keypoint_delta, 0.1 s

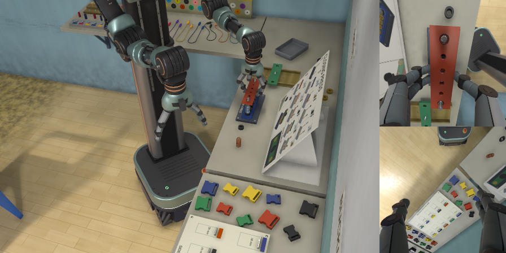R -87 780 839, 0 100 0, 90 0 44, 126, tips 0 -75 146, 12 74 147, -12 74 147. L 183 1001 1283, 0 100 2, -94 -1 33, 38, tips 0 27 145, 12 -28 146, -12 -28 146. Base. Camera 1102, -5 68 73, 100 8 0

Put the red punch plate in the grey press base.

R500500500499500500499500500i500500500m500500500 L499515500515500494487500504t500478492i500516496m500517496
